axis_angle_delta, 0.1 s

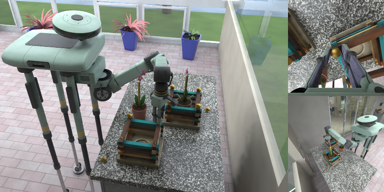R 602 -277 161, 0 0 -100, -44 -90 0, 31. Base. Camera 678 -1199 967, -13 80 -59, 99 16 0

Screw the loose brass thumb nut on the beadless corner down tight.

position: 0.0 0.0 0.0; rotation: 0.00 0.00 1.00 27.9
base: 0.0 0.0 0.0
